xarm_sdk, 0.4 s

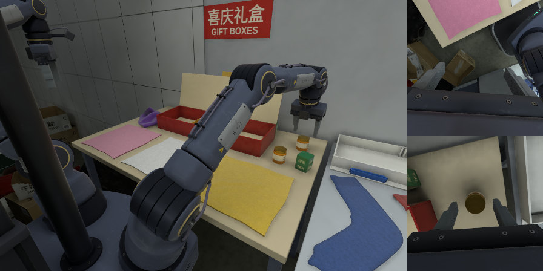R 655 -453 87, 24 -7 -97, -29 -96 0, 64. L 251 379 304, 0 0 -100, -64 -77 0, 110. Base. Camera -185 -408 433, 81 39 -44, 42 -91 -3
right.set_servo_cartesian([655.1, -453.4, 87.1, 180.0, -14.4, -17.1])
right.set_gripper_position(497)
left.set_servo_cartesian([250.8, 379.3, 304.3, 179.9, -0.2, -39.9])
left.set_gripper_position(850)
base.move(0.0, 0.0, 0.0)

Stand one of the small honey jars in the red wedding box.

right.set_servo_cartesian([656.7, -454.6, 50.6, 180.0, -14.6, -17.1])
left.set_servo_cartesian([250.7, 379.3, 304.3, 179.9, -0.2, -39.9])
base.move(0.1, 0.2, 0.0)
